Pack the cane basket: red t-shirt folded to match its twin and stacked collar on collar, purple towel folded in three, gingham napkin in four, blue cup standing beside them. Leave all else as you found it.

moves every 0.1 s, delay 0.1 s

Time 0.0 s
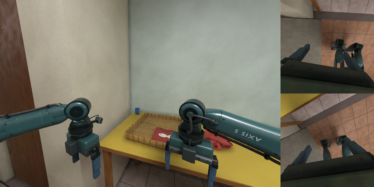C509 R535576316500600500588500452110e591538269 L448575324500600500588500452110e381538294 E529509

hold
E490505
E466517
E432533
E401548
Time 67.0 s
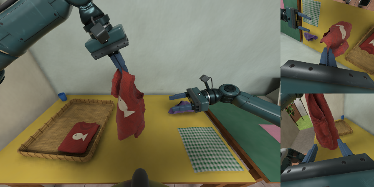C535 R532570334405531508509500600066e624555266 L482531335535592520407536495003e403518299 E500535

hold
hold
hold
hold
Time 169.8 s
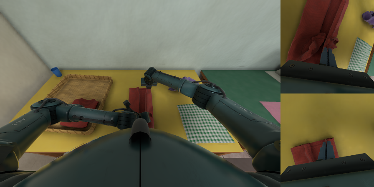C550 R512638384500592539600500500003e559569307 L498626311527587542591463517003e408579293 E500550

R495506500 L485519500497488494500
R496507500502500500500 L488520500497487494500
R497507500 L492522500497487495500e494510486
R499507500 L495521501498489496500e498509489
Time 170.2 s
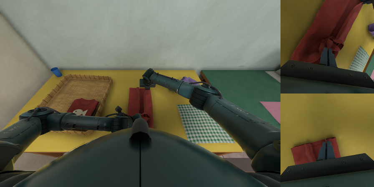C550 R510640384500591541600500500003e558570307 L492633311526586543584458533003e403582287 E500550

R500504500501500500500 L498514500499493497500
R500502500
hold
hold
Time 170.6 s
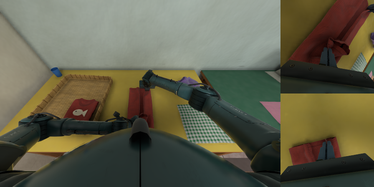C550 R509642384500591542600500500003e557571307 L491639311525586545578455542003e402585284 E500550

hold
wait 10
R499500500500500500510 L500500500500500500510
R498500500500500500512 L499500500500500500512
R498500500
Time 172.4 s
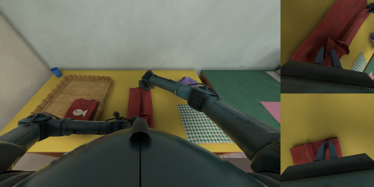C550 R509642384500591542600500500016e556571307 L490639311525586545579455542022e402585284 E500550

R497477494 L496481493500500500505
R497471493 L495476491
R498472493499500500505 L495476492499501501500e496492506
R503479494498499500500e512489504 L496478498496505504500e499486514
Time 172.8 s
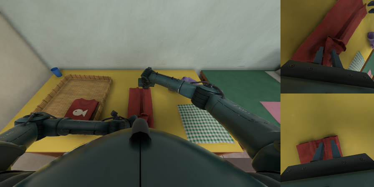C550 R507632381500591542600500500028e562568308 L489631308525586544579455542027e400582284 E500550

R508485495497500500500 L496481505493509507505e501480519
R511489496496500500500 L496482507492512509500
R510489495496500500505 L496481507492513509500
R511489495497500500500 L496481507492513509500
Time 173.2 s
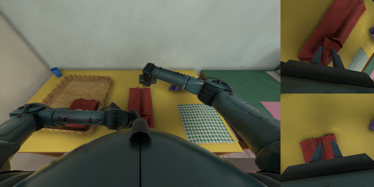C550 R510626379500592539600500500029e565565309 L487623309523591534586465536032e400576290 E500550

R510489495497500500503 L496481508492513509505
R511489495496500500500 L495481508492512510500
R510488495496500500500 L495480507492512510503
R510488496496500500500 L495480507491512509500
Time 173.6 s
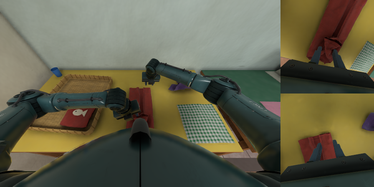C550 R515621377500594533600500500037e571562308 L485613313514598517596483521040e404565300 E500550

R510489496496500500505 L495481507491512509500
R510489495496500500500 L495481508492512509500
R510489495497500500500 L495481507493512509500
R506493497 L497488504495508505500
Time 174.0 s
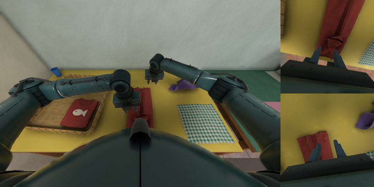C550 R519617375500596529600500500042e574560308 L484606315504600504600495506040e408559304 E500550

L499496502498503502503
L499500501
hold
hold
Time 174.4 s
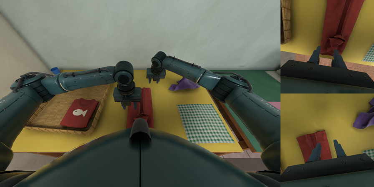C550 R520615374500596528600500500042e576560308 L483602316500600499600500499043e410557306 E500550

hold
L511516502500498500500
L522532505500496500500
L527539506500495499500e524516503
L526538506501495499500
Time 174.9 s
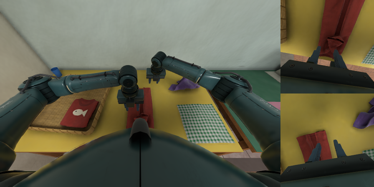C550 R520615374500596528600500500042e575560308 L489611318499600499600501503043e417562307 E500550

L526538506501496499500
L525537506500496500500
L516531504
L506524502
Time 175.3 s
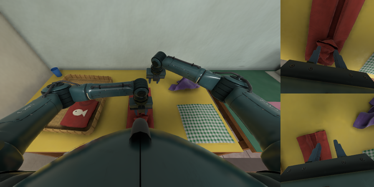C550 R520615374500596528600500500042e575560308 L498626320500600500600500508043e425568307 E500550

L500519501501500499500
L500518500
L500519500
L500518500
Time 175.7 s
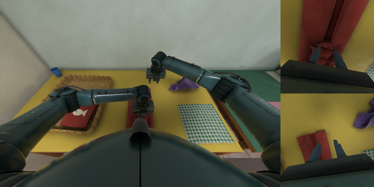C550 R520615374500596528600500500042e575560308 L499636321500600500600500509043e427573304 E500550

L500511501
hold
hold
hold
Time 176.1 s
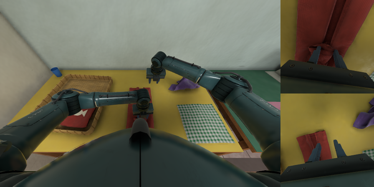C550 R520615374500596528600500500042e575560308 L499640321500600500600500509043e428574304 E500550

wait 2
L500501500
L500504500
L500506499
L500506499
L500505500
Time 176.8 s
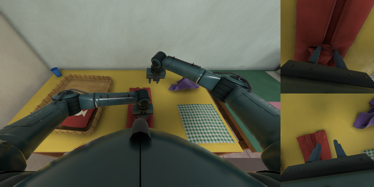C550 R520615374500596528600500500042e575560308 L499641321500600500600500509043e428575303 E500550

L500506501
L500506500
L500506500
L500506500
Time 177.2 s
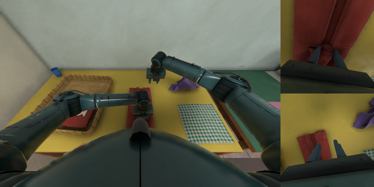C550 R520615374500596528600500500042e575560308 L499643321500600500600500509043e428576303 E500550

hold
L500500500
hold
hold
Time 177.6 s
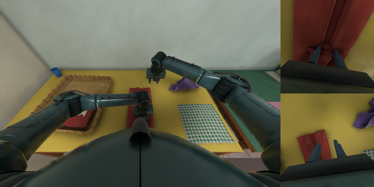C550 R520615374500596528600500500042e575560308 L499643321499600500600500509043e428575303 E500550

hold
hold
hold
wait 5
L499487499
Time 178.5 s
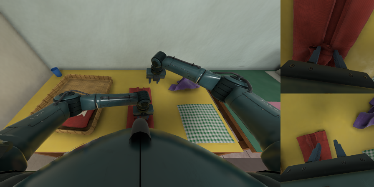C550 R520615374500596528600500500042e575560308 L499643321500600500600500509043e428575303 E500550

L499473499499501499500
L499466500
L498468499500501500497
L496472492500502500500
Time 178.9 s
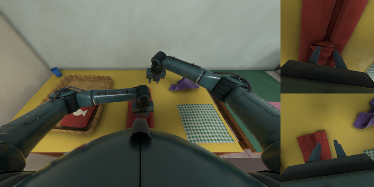C550 R520615374500596528600500500042e575560308 L499631320501600500600499508040e426571305 E500550

L494477484500504500500
L493479480500506500500
L493481482500506500500e491491502
L496489489
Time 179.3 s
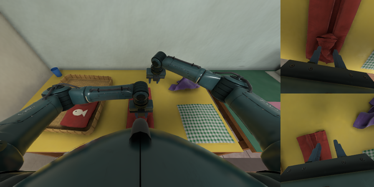C550 R520615374500596528600500500042e575560308 L497621313501600500600499501040e422568306 E500550

hold
L500500499
hold
L500501499500500500497
L501508493
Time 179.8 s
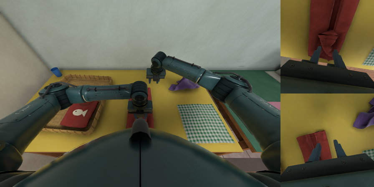C550 R520615374500596528600500500042e575560308 L496621312501600500600499500038e421567306 E500550

L501516486500500501497
L501519482
L501520483
L500522489
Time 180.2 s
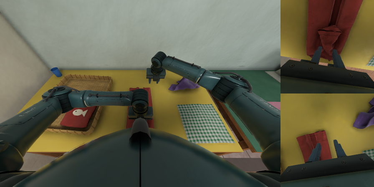C550 R520615374500596528600500500042e575560308 L497627306500600500600500500035e422571304 E500550

L500525495
L500526499
L501524499
L501515499
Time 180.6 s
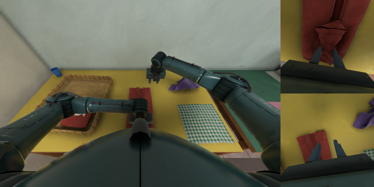C550 R520615374500596528600500500042e575560308 L497639304500600500600500500035e423577301 E500550

L500505500
hold
hold
L500500500
L500502500
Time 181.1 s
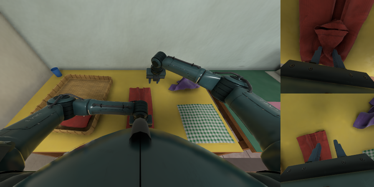C550 R520615374500596528600500500042e575560308 L497640304500600500600500500035e423577300 E500550

L500505500
L500506500
L500506500
L501505500e500499501
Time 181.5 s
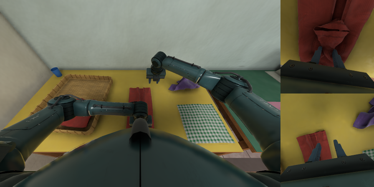C550 R520615374500596528600500500042e575560308 L496642304500600500600500500035e423578300 E500550

L501505500
L500506501
L499506500
L499504500
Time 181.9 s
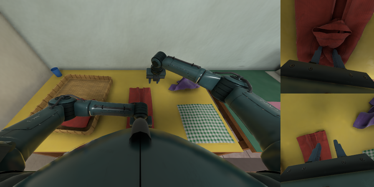C550 R520615374500596528600500500042e575560308 L497644304500600500600500500035e423578300 E500550

hold
hold
L500500500
hold
hold
